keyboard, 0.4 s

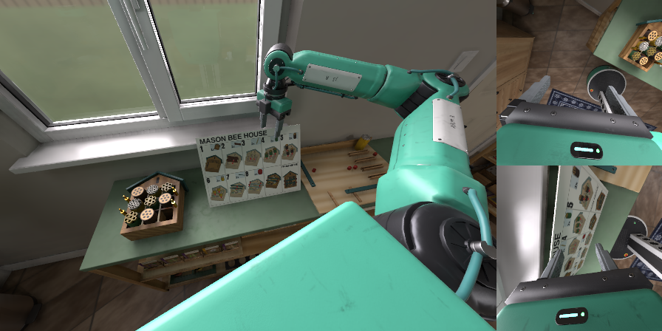R 77 348 488, -1 100 0, 60 0 -80, 62. L -653 213 64, 0 100 0, 88 0 48, 110. Base. Head -28 48. Camera 656, 0 74 67, 100 0 0

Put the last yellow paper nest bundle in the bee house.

R> d28 f5 w10 e1
